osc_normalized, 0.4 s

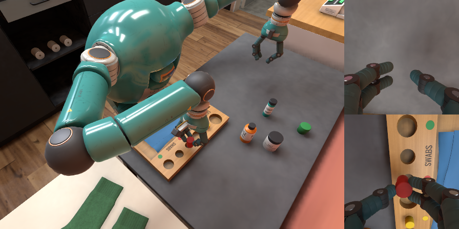R 428 -162 84, 0 0 -100, -100 1 0, 14, tips 0 -15 144, 12 17 146, -12 16 146. L 419 300 146, 0 0 -100, 100 0 0, 24, tips 0 21 146, 12 -20 147, -12 -20 147. Base. Camera 613 -461 654, -41 46 -79, 74 68 1

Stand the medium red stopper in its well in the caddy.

[-0.060, 0.037, -0.032, 0.000, 0.000, 0.000, 0.99, 0.000, 0.000, 0.000, 0.000, 0.000, 0.000, 0.000, 0.000, 0.000, 0.000, 0.000, 0.000, 0.000, 0.000, 0.000, 0.61, 0.000, 0.000, 0.000, 0.000, 0.000, 0.000, 0.000, 0.000, 0.000, 0.000, 0.000, 0.000]
